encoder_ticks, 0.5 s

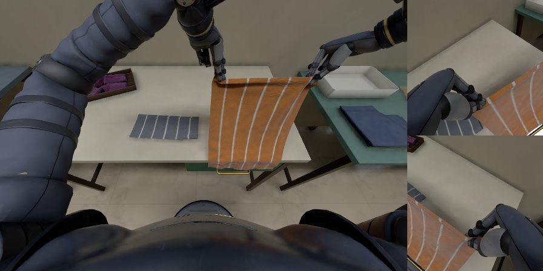R joints 76 73 -48 104 100 -87 27, 477 -321 1151, -23 31 -92, 96 22 -17, 0, tips 14 43 124, 26 48 125, 6 51 126, -10 43 56, -22 42 51. L joints 90 17 -61 104 73 -98 78, 474 -46 1165, -20 -24 -95, -97 16 17, 0, tips 16 -45 124, 26 -46 124, 7 -50 127, -10 -43 56, -22 -42 51. Torso joints 705. Base. Head 0 57. Camera 119 0 1403, 54 0 -84, 0 -100 0
2913,2877,1507,3228,3190,1059,2359,0,14,43,124,26,48,125,6,51,126,-10,43,56,-22,42,51,3078,2241,1349,3231,2880,932,2940,0,16,-45,124,26,-46,124,7,-50,127,-10,-43,56,-22,-42,51,705,0,0,2048,2048,2700

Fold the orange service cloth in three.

2913,2876,1506,3227,3190,1059,2358,0,18,72,110,19,35,119,5,36,117,-11,43,56,-21,41,52,3077,2241,1349,3230,2880,932,2939,0,19,-72,111,19,-36,119,4,-33,117,-10,-43,56,-21,-41,52,705,0,0,2048,2048,2700
